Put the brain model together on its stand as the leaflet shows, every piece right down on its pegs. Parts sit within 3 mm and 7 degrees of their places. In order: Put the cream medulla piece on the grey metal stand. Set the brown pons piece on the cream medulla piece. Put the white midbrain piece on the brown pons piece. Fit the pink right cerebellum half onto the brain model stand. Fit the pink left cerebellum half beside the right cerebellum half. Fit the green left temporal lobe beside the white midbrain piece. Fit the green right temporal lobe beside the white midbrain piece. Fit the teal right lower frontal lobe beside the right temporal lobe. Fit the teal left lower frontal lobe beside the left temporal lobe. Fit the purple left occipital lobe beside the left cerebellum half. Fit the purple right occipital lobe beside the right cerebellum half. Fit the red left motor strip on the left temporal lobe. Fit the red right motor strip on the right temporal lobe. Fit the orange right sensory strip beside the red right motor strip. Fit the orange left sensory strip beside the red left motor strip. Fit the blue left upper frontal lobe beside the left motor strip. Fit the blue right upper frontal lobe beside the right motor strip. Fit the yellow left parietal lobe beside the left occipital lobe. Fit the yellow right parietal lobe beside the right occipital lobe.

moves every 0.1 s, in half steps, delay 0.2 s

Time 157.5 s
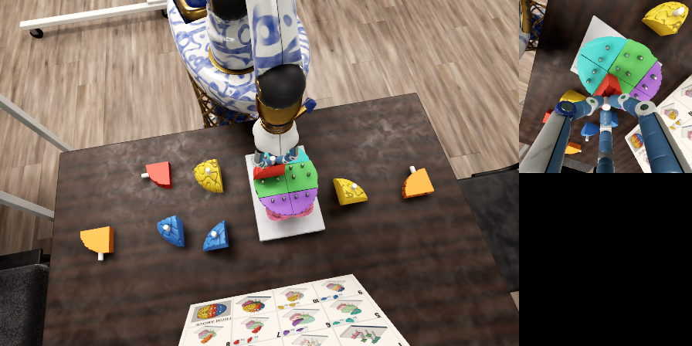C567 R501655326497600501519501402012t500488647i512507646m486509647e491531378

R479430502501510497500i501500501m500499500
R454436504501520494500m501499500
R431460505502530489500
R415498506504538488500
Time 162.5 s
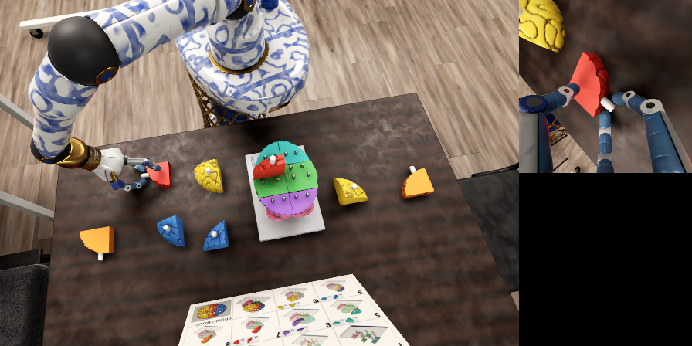C567 R407703338550586509415550485045t500450647i518510647m482510646e430587339

hold
Ri497499499m503498500
Ri495498498m504498499
Ri494498498m505498499
Ri492498497m506498498
Ri492498497m507499497
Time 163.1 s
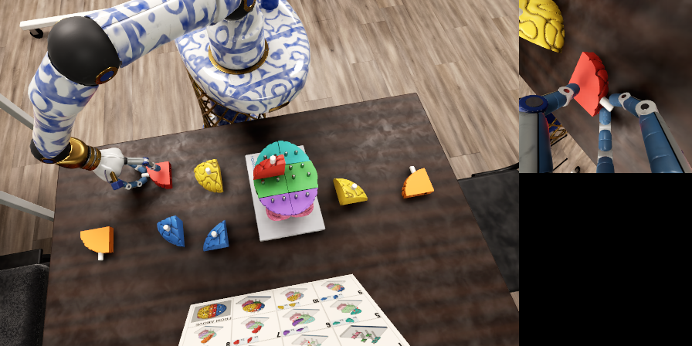C567 R407703338549586509415550485037t500450647i513507647m487507647e430587339

Ri491499496m507499496
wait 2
R504486499
R507472500
R516458502
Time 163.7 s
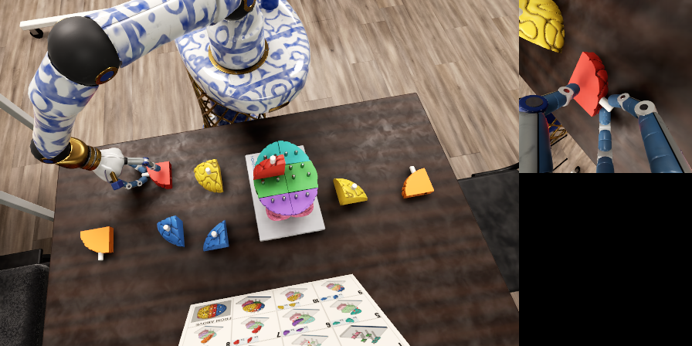C567 R407702338550586509415550485036t500450646i512507647m487506647e430587339

R525452505
R535452506
R540456507501500502500
R546462508499500510500
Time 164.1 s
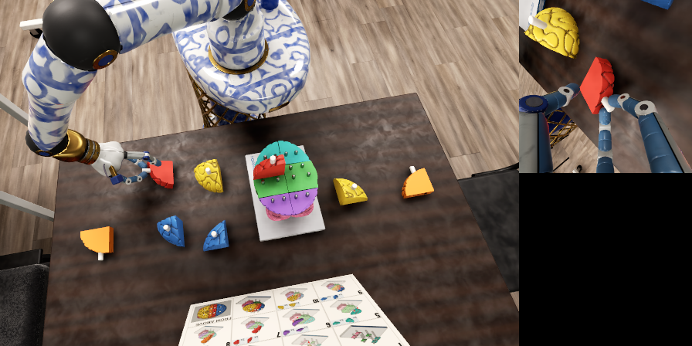C567 R411694338549587508415550485036t500450646i511507646m487506647e434580340

R552470509497500521500
R552480509494500535500
R549486509493500543500
R546492508492500546500
